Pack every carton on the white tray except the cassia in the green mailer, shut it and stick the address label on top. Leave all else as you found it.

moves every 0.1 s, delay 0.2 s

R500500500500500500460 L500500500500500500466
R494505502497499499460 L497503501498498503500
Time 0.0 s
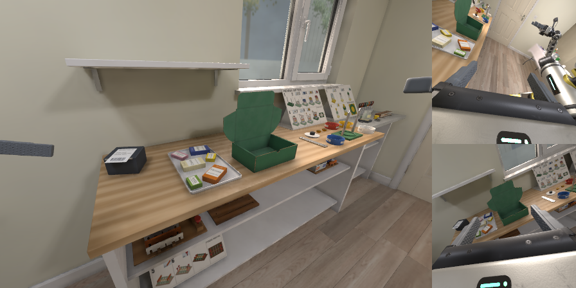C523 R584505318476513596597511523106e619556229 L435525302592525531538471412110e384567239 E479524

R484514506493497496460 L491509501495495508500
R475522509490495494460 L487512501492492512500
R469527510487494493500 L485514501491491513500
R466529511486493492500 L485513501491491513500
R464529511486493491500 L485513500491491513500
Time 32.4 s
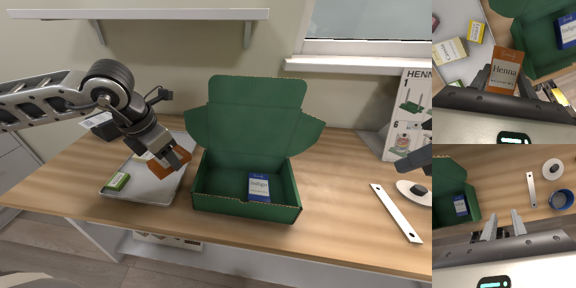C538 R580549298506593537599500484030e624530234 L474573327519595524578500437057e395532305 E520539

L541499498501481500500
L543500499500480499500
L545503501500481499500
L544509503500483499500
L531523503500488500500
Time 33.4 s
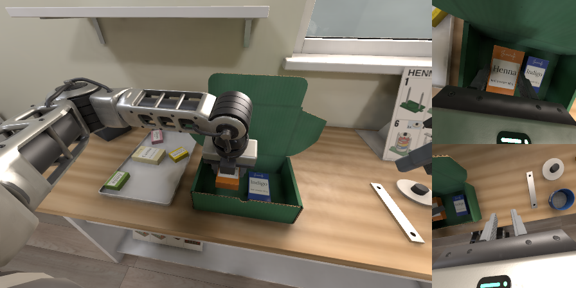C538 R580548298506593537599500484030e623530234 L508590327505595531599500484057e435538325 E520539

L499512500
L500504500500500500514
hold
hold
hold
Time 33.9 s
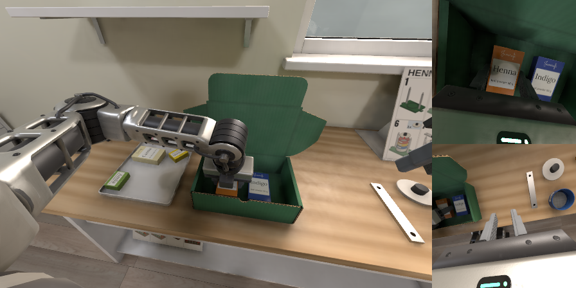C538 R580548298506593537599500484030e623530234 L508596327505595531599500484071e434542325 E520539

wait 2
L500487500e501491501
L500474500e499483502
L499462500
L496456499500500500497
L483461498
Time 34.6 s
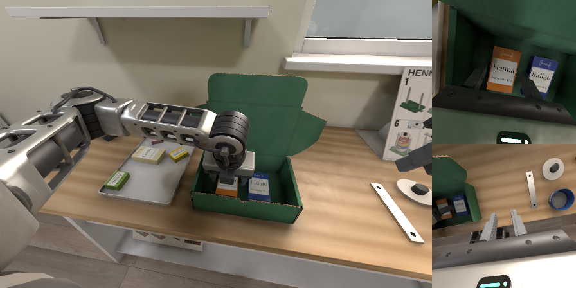C538 R580548298506593537599500484030e623530234 L508586327505595531599500483071e434536325 E520539

L468472498
L457485499
L452495499501500500500
L450499500
L449501502
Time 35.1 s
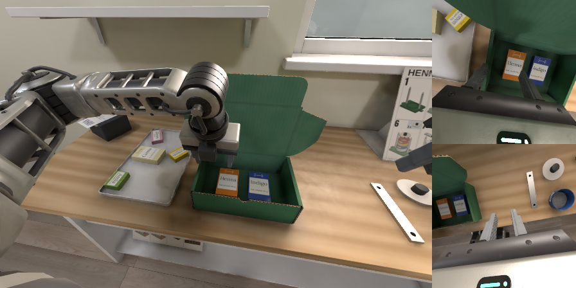C538 R580548298506593537599500484030e623530234 L493572326506595531599500483068e416530319 E520539

L449502504
L449503504
L449503504501501500500
L449504504
L450504504
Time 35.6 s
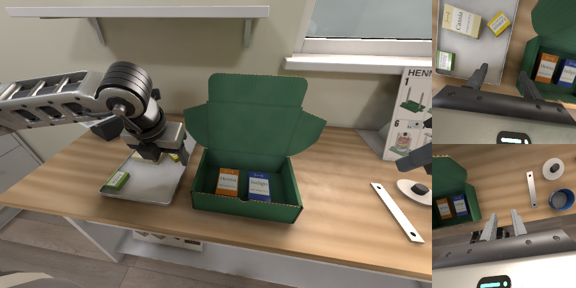C538 R580548298506593537599500484030e623530234 L465573328506595532599499483068e388532297 E520539

L450504504
L450503503501500500500
L453503502e485499450
L462503502e492501463
L472502502e495501474
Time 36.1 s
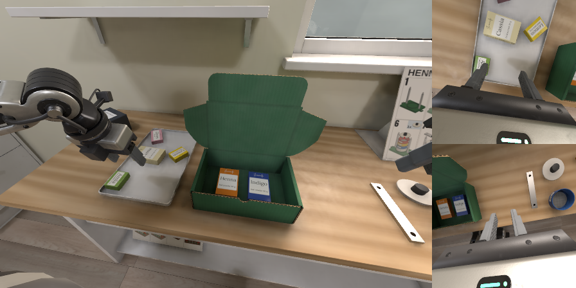C538 R580548298506593537599500484030e624530234 L435575330507594533598499482068e375530267 E520539

L485501500500501501500
hold
L500500500
hold
L500502500
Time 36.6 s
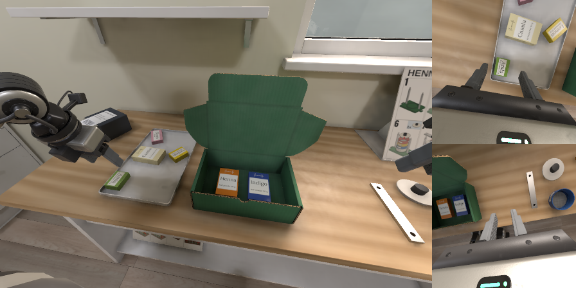C538 R580548298506593537599500484030e623530234 L427576330506594533598500481068e374530260 E520539

L500513501500499500500
L499524501
L499529501501499500500
L499528501
L500525500
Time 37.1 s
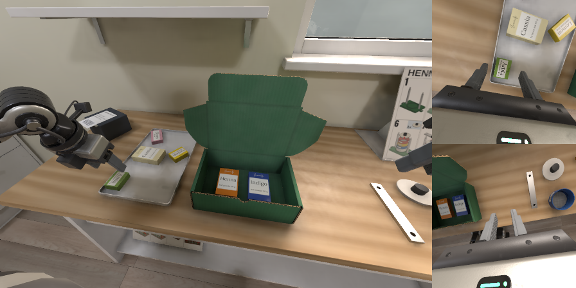C538 R580548298506593537599500484030e624530234 L427585331506594534598500482068e374530260 E520539

L500521500
L500512500
hold
hold
L500500500500500500460
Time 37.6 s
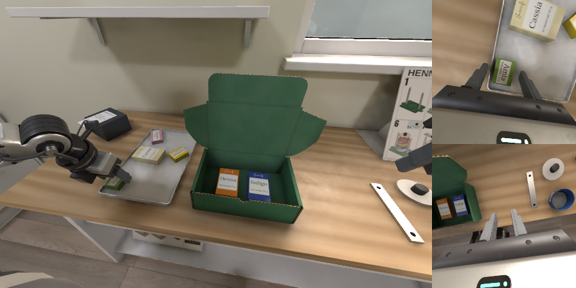C538 R580548298506593537599500484030e623530234 L427594331506594534598500482068e374529261 E520539

L500500500500500500460
L500500500500500500460
L500500500500500500490
L500500500500500500490
L500500500500500500490
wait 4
L500488500
L499475500
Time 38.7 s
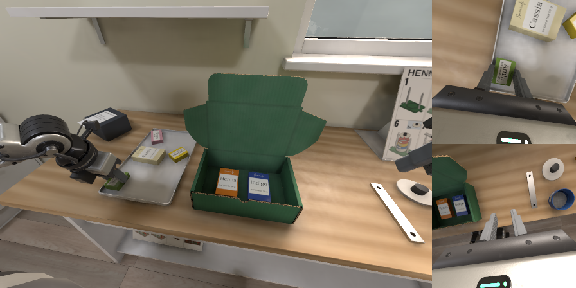C538 R580548298506593537599500484030e624530234 L427593331506594534598500482041e374529261 E520539

L499465500e500505496
L500460500
L500464500
L500474500
L500486501
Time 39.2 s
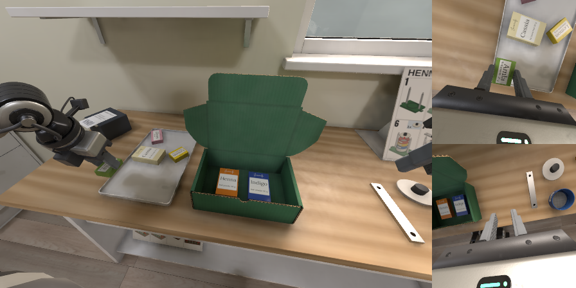C538 R580548298506593537599500484030e623530234 L426575330506594534598500482041e374530259 E520539

hold
hold
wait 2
L513499499
L527498499
L539498498
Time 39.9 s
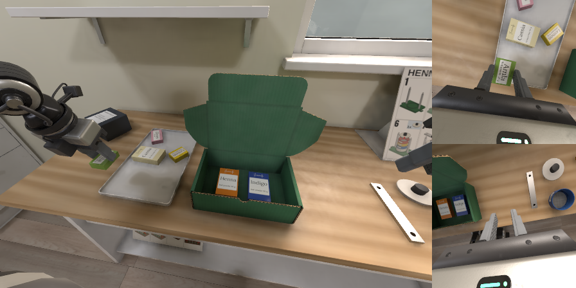C538 R580548298506593537599500484030e624530234 L427572331506594534598500483041e374530262 E520539

L547498497499499500500
L551497497
L551497497
L551497497
Re499500500 L551498497e538498553
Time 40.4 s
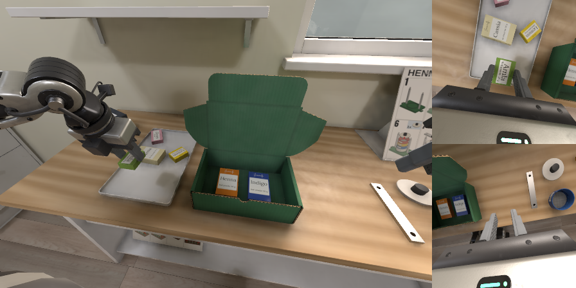C538 R580548298506593537599500484030e623530234 L454571329505594534599500483041e383531289 E520539

L551498496e543495548
L551498496
L551499496
L552499496
L552499495
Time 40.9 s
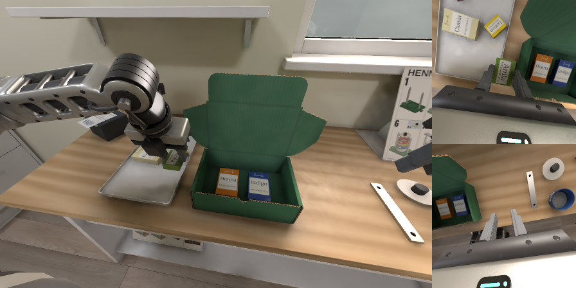C538 R580548298506593537599500484030e623530234 L482570327505594533599500483041e408530315 E520539

L551500495500500499500
L551500496
L551501497e554495510
Re501499498 L552501498
L550502499
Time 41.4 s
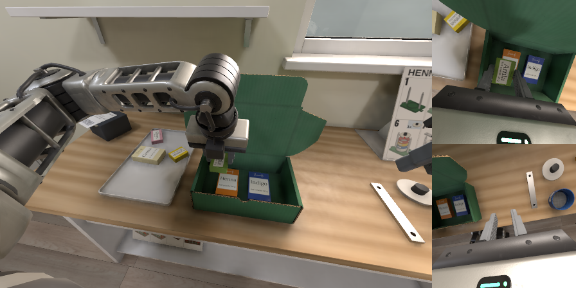C538 R580548298506593537599500484030e623531234 L507569325505594533599500484041e438528326 E520539

L541512499
L530525500
L516530501
L504531500
L499527500
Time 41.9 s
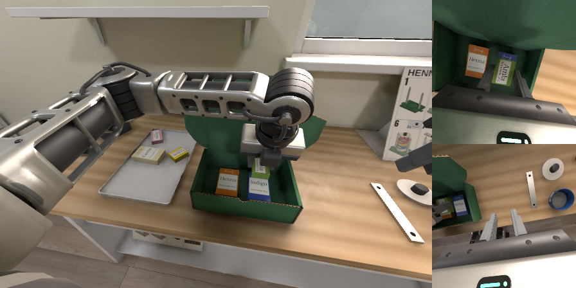C538 R580548298506593537599500484030e623530234 L530579324506594533599500484041e457531326 E520539

L499521500
L499512500
L500504500500500500515
L500500500
hold
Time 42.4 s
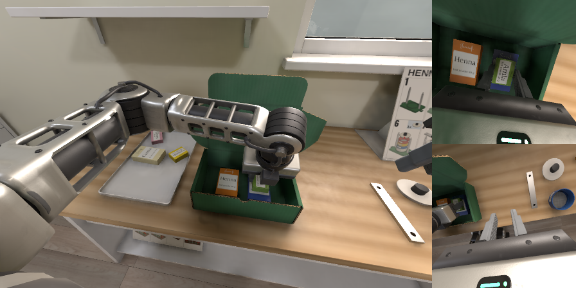C538 R580548298506593537599500484030e623530234 L529588324506594533599499484041e457537326 E520539

hold
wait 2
L500486500
L498472500500500500505
L491463499500501500500
L481463498500503501500
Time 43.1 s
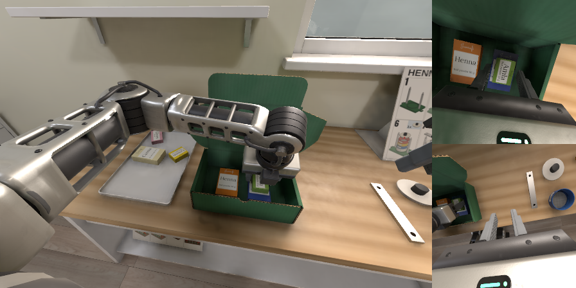C538 R580548298506593537599500484030e623530234 L529582324506594533599499484056e456533326 E520539

L466476498501507501500
L453492499501510500500
L447499502500511500500
L448500505499512500500
L449500510500513500500
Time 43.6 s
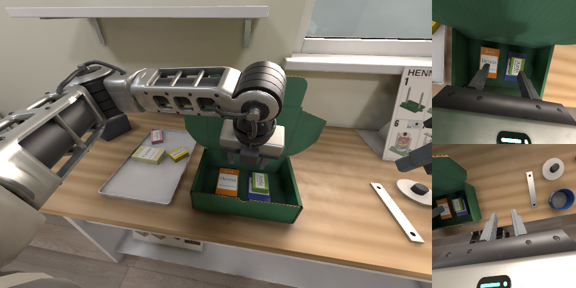C538 R580548298506593537599500484030e624530234 L509571324511594533595500470061e435529325 E520539

L450501515500514500500
L453503520500515500500
L456504525500515500500
L459507531500514501500
L463509536500513500500
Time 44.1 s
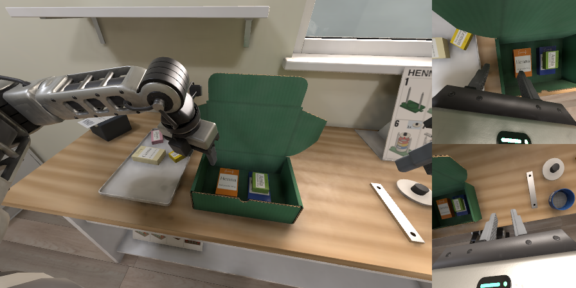C538 R580548298506593537599500484030e624530234 L483572333520594529584499446061e401532310 E520539

L470510541501512500500
L475510542501510500500
L482508535501508500500e498499498
L488506525501506500500
L494502514
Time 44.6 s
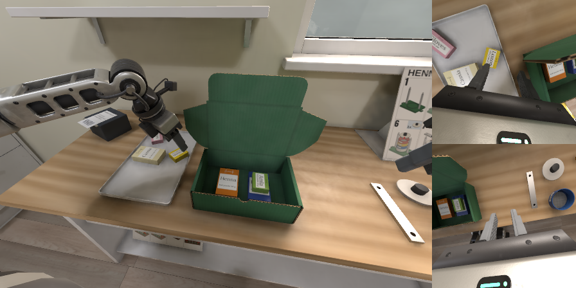C538 R580548298506593537599500484030e624530234 L467577354525593525571499430061e392534302 E520539

L498501504500501501500
hold
hold
L501512500
L502525501
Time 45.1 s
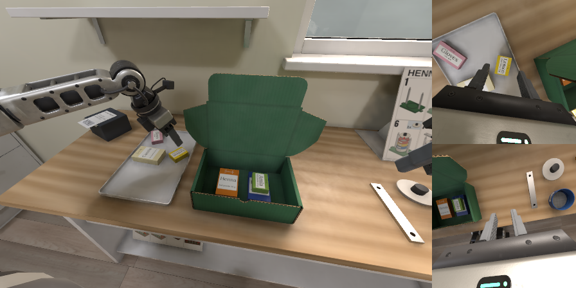C538 R580548298506593537599500484030e623530234 L465578357526593525569500428061e393534302 E520539

L501530500500500499500
L500529500
L500526500
L501522500
L500512500
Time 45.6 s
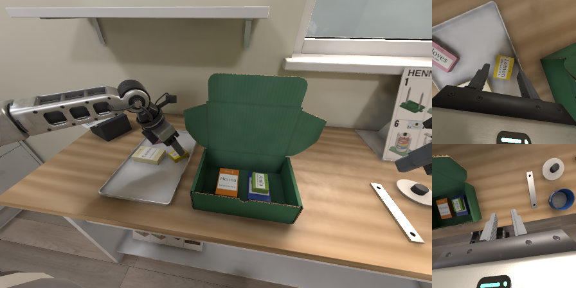C538 R580548298506593537599500484030e624530234 L466591358526593525569500428061e393538302 E520539

hold
hold
L500500500500499500460
L500500500500499500460
L500500500500500500460
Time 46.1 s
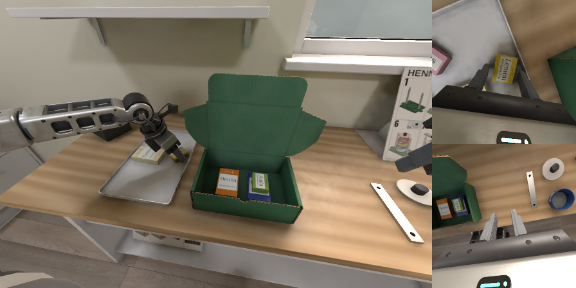C538 R580548298506593537599500484030e623530234 L466596357526593525569500428057e393538302 E520539

L500500500500500500490
L500500500500500500490
L500500500500500500490
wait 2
L500488500
L500475501
L500464500
L500460500
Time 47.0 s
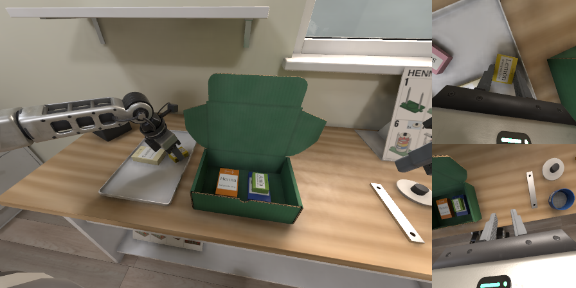C538 R580548298506593537599500484030e623530234 L466590358526593525570500428041e393537302 E520539

L500465500
L500474500
L500486500
hold
hold
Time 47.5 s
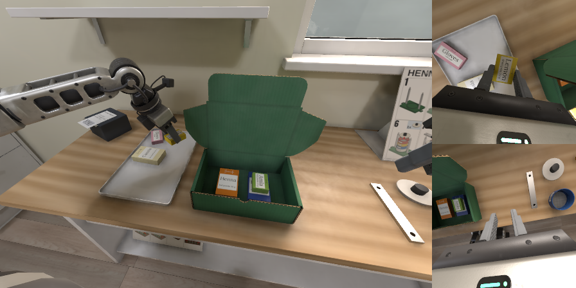C538 R580548298506593537599500484030e623530234 L466574358526593525570500428041e393534303 E520539

hold
L498500488500497500500
L497500474500493500500
L502498463500489500500
L511497458500486500500e496495497
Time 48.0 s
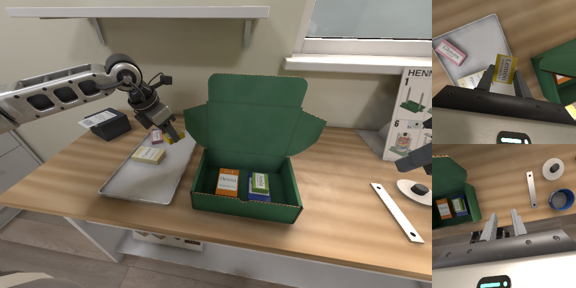C538 R580548298506593537599500484030e623530234 L465574352525593527573500432041e391534300 E520539

L524496462500486501500e510495512
L536496469499487500500e525497528
L543496476499488500500
L545496480500489500500
L547497483500490500500
